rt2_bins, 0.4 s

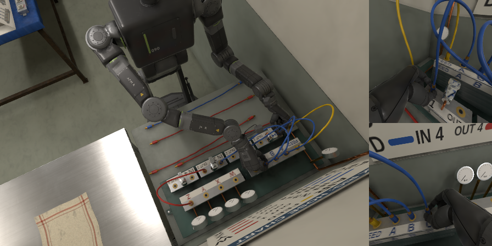R 654 179 128, 29 63 -72, 91 -41 2, 2, tips 19 37 123, 16 63 126, 7 45 62, -10 44 55, -22 42 50. L 550 333 60, 58 -39 -71, -61 -79 -7, 2, tips 18 -36 123, 16 -62 126, 7 -45 63, -10 -43 56, -22 -42 51. Base. Camera 709 -151 1076, -36 10 -93, 42 90 -7

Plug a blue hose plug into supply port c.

0 121 113 146 128 128 128 222 126 120 129 128 133 128 128 127 133 128 126 130 128 126 130 114 138 145 128 128 128 220 126 136 129 128 123 128 128 128 129 128 129 130 128 129 129 128 128 128
